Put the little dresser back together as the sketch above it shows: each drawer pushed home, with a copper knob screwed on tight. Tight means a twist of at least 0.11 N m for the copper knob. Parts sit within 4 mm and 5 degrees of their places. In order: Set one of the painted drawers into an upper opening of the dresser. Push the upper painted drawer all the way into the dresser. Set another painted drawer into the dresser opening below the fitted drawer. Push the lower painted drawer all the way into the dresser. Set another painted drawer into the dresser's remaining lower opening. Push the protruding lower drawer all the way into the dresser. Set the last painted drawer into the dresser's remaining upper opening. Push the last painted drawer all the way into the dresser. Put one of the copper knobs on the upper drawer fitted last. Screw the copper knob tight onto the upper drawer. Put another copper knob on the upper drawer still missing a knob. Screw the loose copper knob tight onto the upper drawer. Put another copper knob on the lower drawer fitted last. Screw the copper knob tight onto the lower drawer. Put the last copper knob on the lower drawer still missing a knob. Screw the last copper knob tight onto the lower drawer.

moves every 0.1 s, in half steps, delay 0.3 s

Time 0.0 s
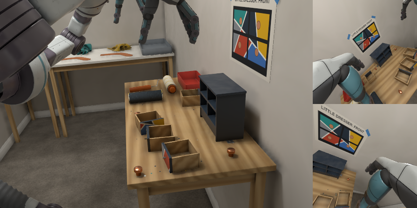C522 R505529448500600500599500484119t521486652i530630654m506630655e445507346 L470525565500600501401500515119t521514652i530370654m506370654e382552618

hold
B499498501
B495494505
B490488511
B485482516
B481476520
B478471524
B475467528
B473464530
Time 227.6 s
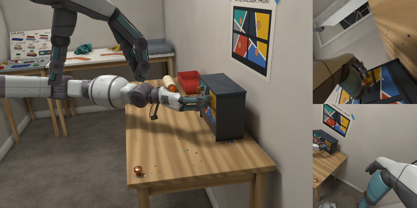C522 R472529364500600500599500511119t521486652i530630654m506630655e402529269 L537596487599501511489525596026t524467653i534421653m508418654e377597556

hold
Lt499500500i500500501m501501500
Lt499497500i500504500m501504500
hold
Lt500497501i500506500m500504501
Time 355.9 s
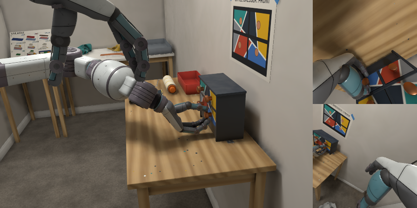C522 R472529364500600501599500511119t521486652i530630654m506630655e402529269 L536612488599500513498401515028t522466653i533418654m509418654e396565549

L501502503400502485500
L499504502436502489500
hold
hold
hold
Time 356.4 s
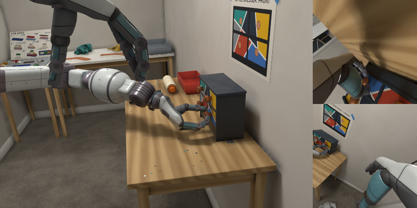C522 R472528364500600501599500511119t521486652i530630654m506630655e402529269 L536611489599500513488455589028t522467653i534418654m509418654e381584558

L500500500500502500500
Lt500498500i500501500m500502500
L500500500500500500500t500494500i500505500m500505500
hold
Lt500495500i500505500m500505500
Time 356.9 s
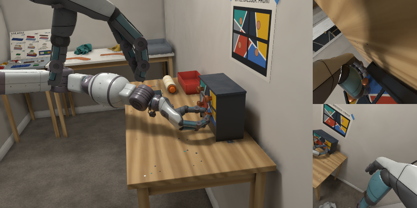C522 R472529364500600500599500511119t521486652i530630654m506630655e402529269 L536612488599499512489466593028t522467653i534418654m509418654e380586558

Lt500499500i500500499m500501500
Lt501488496i499505498m500505497
L502502501502500501500t502476492i498510497m499510495
Lt503471489i498513496m499513494
L500502500506500502500t503471489i498513496m499514494
L500500500522500503500t503470488i498514495m499515494
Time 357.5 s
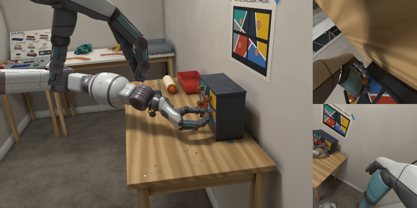C522 R472529364500600500599500511119t521486652i530630654m506630655e402529269 L536612489599499512489466593019t522462653i533422654m509422654e380586558

L501500498540500505500t503471489
L501500498564500508500
L501500498582500510500t503472489i498513496m500513494
L503500499592498512500t502473490i499512496
L504500498594498514500t502474491m500512495
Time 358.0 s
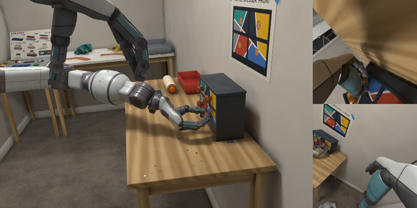C522 R472528364500600500599500511119t521486652i530630654m506630655e402529269 L536612489599499512489451587015t522459653i533424654m508423654e381582558

L504500498594498514500
L503502499588498512500t501476491i498510496
L503502499557498508500t500477492i498510497m500510496
Lt498478492
hold
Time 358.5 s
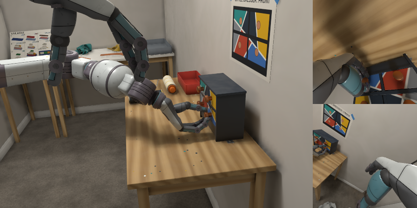C522 R472528364500600500599500511119t521486652i530630654m506630655e402529269 L536611488599499511496404526015t523459653i534424654m509424654e393567552

hold
L502502501519498503500t495478492m500508497e513484487
L502502501540500505500
L502502501549500506500
L502504501546498506500t494479493m500507497
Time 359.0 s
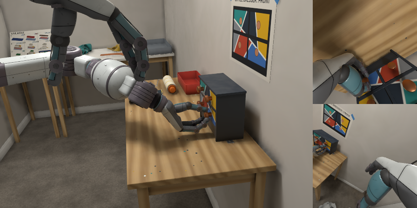C522 R472528364500600500599500511119t521486652i530630654m506630655e402529269 L536611488599499511499400502015t526459653i534423654m509425653e398563548

L502502501528498504500i498510497
Lt491480493
Lm500505498
Lt489481493
Lt494486496i499507498m501503499
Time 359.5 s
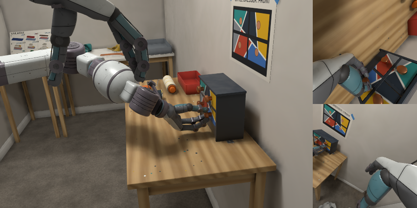C522 R472529364500600500599500511119t521486652i530630654m506630655e402529269 L536611487599499511503405469014t528459653i534423654m508427653e404559541

L501504503503500499500t497495498i500503499m501501499
Lt500501500i500499500m501500500
Lm500499500
L501502503502500501500t499500500i500499500m500499500
Lt499500500i500498500m500498500
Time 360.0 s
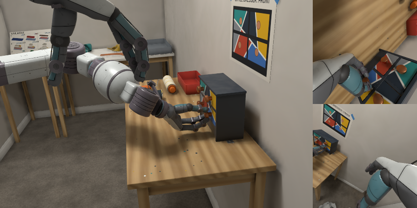C522 R472529364500600500599500511119t521486652i530630654m506630655e402529269 L536611487599499511503405468015t529460653i534422654m508426653e404559541

L502500501t499502500i500497500m500497500
Lt497507500i500493500m500491500
L500500500t494512499i500490500m500486500
L496500499502500501500t494513500i500488501m501486501
L489500498m501490501
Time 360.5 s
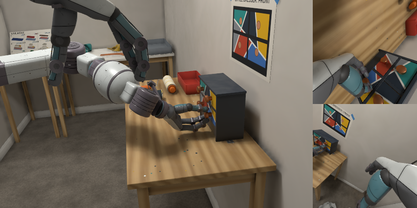C522 R472529364500600500599500511119t521486652i530630654m506630655e402529269 L536611488599499511503406467021t529463653i534420654m508423654e404559541

L473498497498500499500
L457496493496500499500t499502500i500499500
L436484492489500498500e468490534
L423470490482500498500
L424462491478500497500
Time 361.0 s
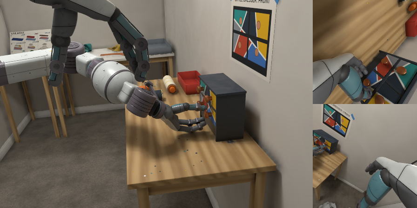C522 R472529364500600500599500511119t521486652i530630654m506630655e402529269 L532611488599499511503406467049t522477653i534407655m509407654e403559542

L433462492478500497500
L451470494482500498500
L467480495488500500500
L485488497494500498500
hold
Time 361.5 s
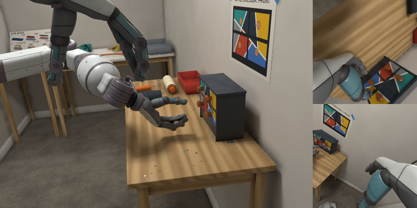C522 R472528364500600501599500511119t521486652i530630654m506630655e402529269 L514603486599499511501401483050t522477653i534407655m509407654e392556553

hold
hold
hold
hold
hold
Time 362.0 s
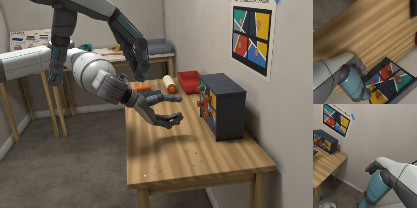C522 R472529364500600500599500511119t521486652i530630654m506630655e402529269 L511601485599499511501401487050t522477653i534407655m509407654e389556556

hold
hold
hold
hold
hold
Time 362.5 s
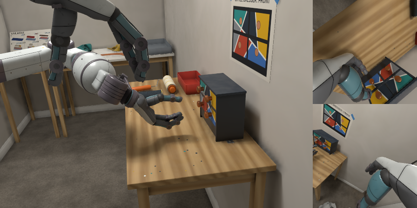C522 R472529364500600500599500511119t521486652i530630654m506630655e402529269 L511601485599499511501401487050t522477653i534407655m509407654e389556556

done
